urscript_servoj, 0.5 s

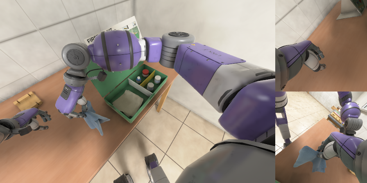R joints 96 18 -84 98 102 -66 -47, 367 97 171, 0 0 -100, -51 86 0, 0, tips 15 38 125, 25 49 125, 6 50 126, -10 43 56. L joints 52 74 -54 120 37 -52 53, 445 287 83, 0 0 -100, -100 7 0, 22, tips 15 -28 124, 24 -65 125, 6 -65 126, -10 -40 66. Torso joints 467. Base. Head -25 55. Camera 135 -30 544, 52 -24 -82, -42 -91 0
servoj([1.6836, 0.3142, -1.4641, 1.7047, 1.7811, -1.1581, -0.8187]) # right
rq_move(255) # right
set_thumb([0.015, 0.038, 0.125]) # right
set_index([0.025, 0.049, 0.125]) # right
set_middle([0.006, 0.050, 0.126]) # right
set_ring([-0.010, 0.043, 0.056]) # right
servoj([0.9010, 1.2864, -0.9391, 2.1025, 0.6403, -0.9120, 0.9181]) # left
rq_move(196) # left
set_thumb([0.015, -0.028, 0.124]) # left
set_index([0.024, -0.065, 0.125]) # left
set_middle([0.006, -0.065, 0.126]) # left
set_ring([-0.010, -0.040, 0.066]) # left
set_torso([0.467])
set_base([0.000, 0.000, 0.0000])
set_head([-0.4374, 0.9592])

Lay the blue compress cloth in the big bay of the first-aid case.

servoj([1.6848, 0.3090, -1.4654, 1.7001, 1.7805, -1.1594, -0.8170]) # right
set_thumb([0.017, 0.058, 0.117]) # right
set_index([0.021, 0.041, 0.122]) # right
set_middle([0.005, 0.042, 0.121]) # right
set_ring([-0.011, 0.044, 0.055]) # right
servoj([0.8988, 1.2895, -0.9391, 2.0996, 0.6419, -0.9040, 0.9172]) # left
set_thumb([0.015, -0.028, 0.125]) # left
set_index([0.024, -0.066, 0.125]) # left
set_base([-0.012, -0.039, -0.0898])
set_head([-0.4351, 0.9592])
